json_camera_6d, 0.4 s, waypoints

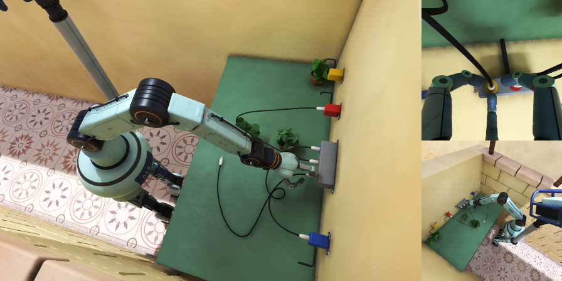R 347 124 906, 85 35 39, 43 -89 -14, 33, tips 0 -24 133, 22 13 133, -21 12 133. Base. Camera 1043, -15 -47 -87
{"arm": {"position": [0.347, 0.124, 0.906], "rotation": [-0.297, -0.292, 0.909, 0.433, -0.890, -0.144], "gripper": 0.033, "thumb": [0.000, -0.024, 0.133], "index": [0.022, 0.013, 0.133], "middle": [-0.021, 0.012, 0.133]}, "base": [0.000, 0.000, 0.000]}

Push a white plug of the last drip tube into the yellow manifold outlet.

{"arm": {"position": [0.351, 0.123, 0.906], "rotation": [-0.099, -0.196, 0.975, 0.317, -0.935, -0.156], "gripper": 0.021, "thumb": [0.000, -0.020, 0.133], "index": [0.016, 0.009, 0.133], "middle": [-0.013, 0.008, 0.133]}, "base": [0.000, 0.000, 0.000]}
